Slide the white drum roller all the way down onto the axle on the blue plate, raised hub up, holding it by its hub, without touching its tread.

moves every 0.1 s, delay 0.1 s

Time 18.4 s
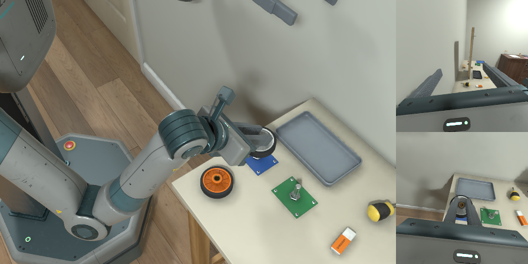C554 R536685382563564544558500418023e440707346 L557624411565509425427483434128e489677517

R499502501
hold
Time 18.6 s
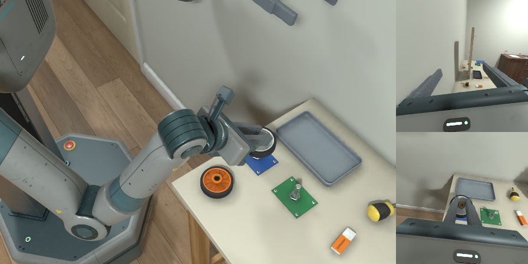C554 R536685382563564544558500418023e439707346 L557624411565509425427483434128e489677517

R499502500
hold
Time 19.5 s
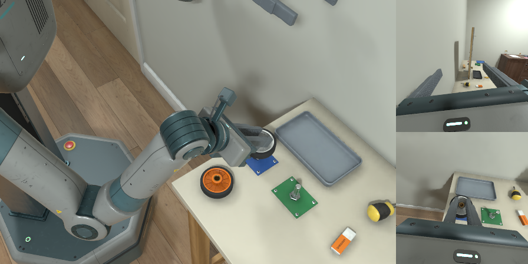C554 R537687382563564544558500418023e439708346 L557623411565509425427483434128e489677517

R499503499
R499504499
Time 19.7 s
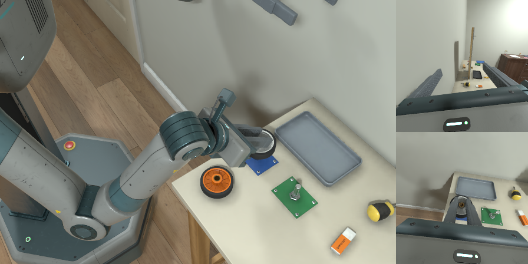C554 R537687382563564544558500418023e438708346 L557623411565509425427483434128e489677517

R499504500
R499504500
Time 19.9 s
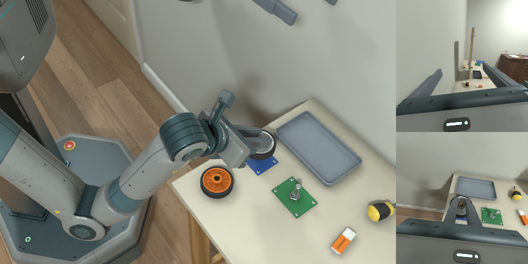C554 R537688382563564544558500418023e438708347 L557623411565509425427483434128e489677517

R499504500
R499505500501500499500
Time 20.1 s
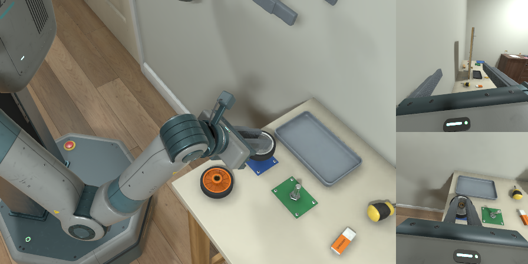C554 R537689382563564544558500418023e437709347 L557623411565509425427483434128e489677517

R499505500
R499505500
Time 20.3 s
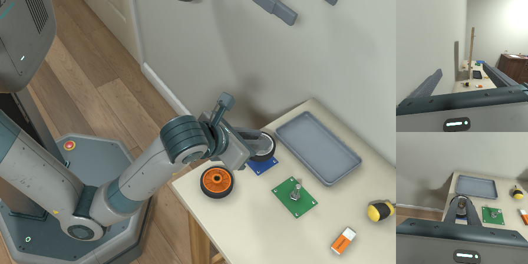C554 R537690382563564544558500418023e436709347 L557623411565509425427483434128e489677517

R499505500500500500500
R499505499
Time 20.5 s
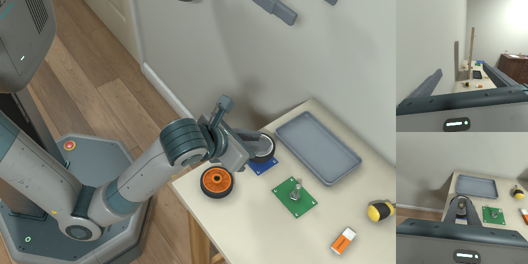C554 R537691382563563545558500418023e435710347 L557623411565509425427483434128e489677517

R499505499
R499505499
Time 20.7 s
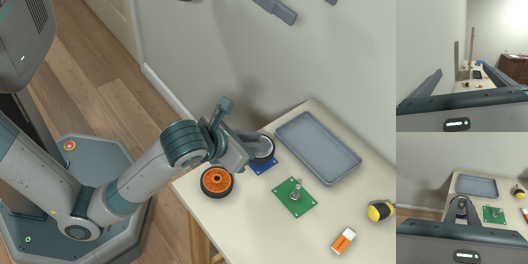C554 R537692382563563545558500418023e435710347 L557623411565509425427483434128e489677517

R499506500
R499507500
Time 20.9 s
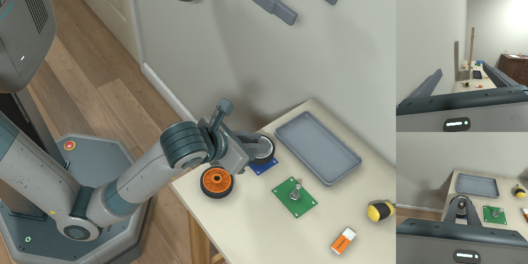C554 R537693382564563545558500418023e434711347 L557623411565509425427483434128e489677517

R499508500
R499507500500500501500
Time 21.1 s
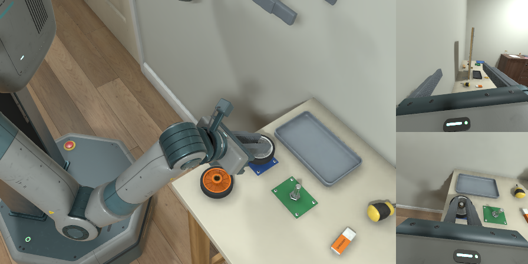C554 R537693382564562545558499418023e433711347 L557623411565509425427483434128e489677517

hold
R499506500500500501500
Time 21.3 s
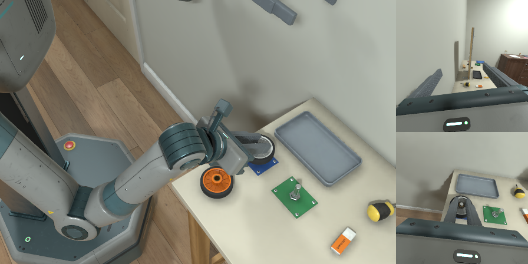C554 R537693382565562545558499418023e433711347 L557623411565509425427483434128e489677517

R500505500500500501500
R500504500501500500500
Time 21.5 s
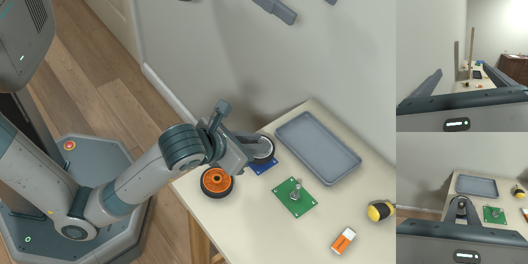C554 R537693382565561545558500418023e433711347 L557623411565509425427483434128e489677517

R499499500500500500500
hold
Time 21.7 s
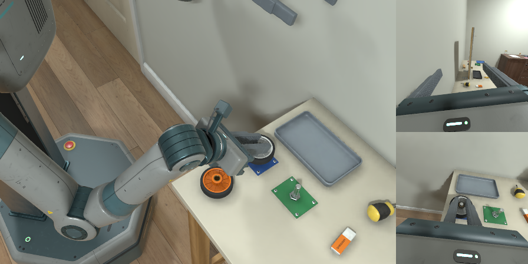C554 R537693382565561546558500418023e433711348 L557623411565509425427483434128e489677517

hold
hold
